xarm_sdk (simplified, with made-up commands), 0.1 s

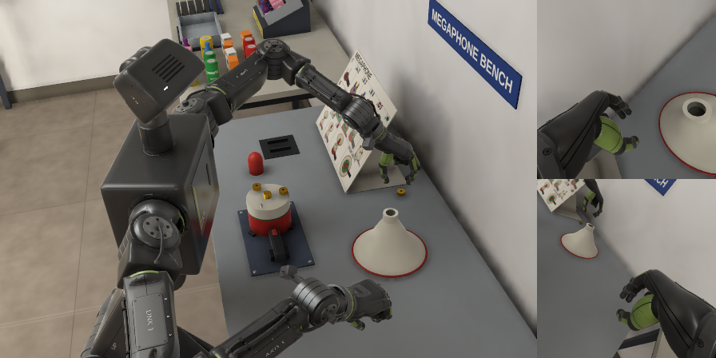R 448 -222 203, 15 15 -98, 70 68 21, 19, tips 15 30 124, 24 64 125, 6 64 125, -10 40 66, -21 39 59. L 541 303 153, 0 -1 -100, -100 -5 0, 42, tips 15 -18 125, 24 -75 125, 7 -75 125, -10 -40 66, -21 -39 60. Base. Camera 418 -1053 1163, -13 80 -59, 99 10 -8
right.set_servo_cartesian([447.6, -222.2, 203.0, 167.9, -0.4, 134.4])
right.set_gripper_position(171)
right.move_thumb(15.1, 29.6, 124.0)
right.move_index(23.5, 63.5, 124.9)
right.move_middle(6.4, 64.3, 125.4)
right.move_ring(-9.9, 40.3, 66.1)
right.move_little(-21.5, 39.0, 59.2)
left.set_servo_cartesian([541.4, 303.3, 153.2, 179.9, -0.6, -87.0])
left.set_gripper_position(370)
left.move_thumb(14.7, -18.5, 124.9)
left.move_index(24.0, -75.4, 125.4)
left.move_middle(6.6, -75.1, 125.5)
left.move_ring(-9.7, -40.0, 66.0)
left.move_little(-21.0, -38.8, 59.8)
base.move(0.0, 0.0, 0.0)

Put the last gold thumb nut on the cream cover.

right.set_servo_cartesian([447.5, -222.3, 202.8, 167.8, -0.5, 134.4])
right.set_gripper_position(174)
right.move_thumb(15.4, 29.3, 124.0)
right.move_middle(6.4, 64.2, 125.4)
right.move_ring(-9.9, 40.4, 66.2)
right.move_little(-20.7, 38.7, 58.6)
left.set_servo_cartesian([552.6, 325.1, 145.5, 179.7, -0.1, -69.4])
left.set_gripper_position(371)
left.move_thumb(14.6, -18.3, 124.9)
left.move_index(23.9, -75.4, 125.4)
left.move_middle(6.6, -75.1, 125.4)
left.move_ring(-9.7, -39.9, 65.9)
left.move_little(-21.6, -38.7, 59.8)
base.move(-0.1, 0.0, 0.0)
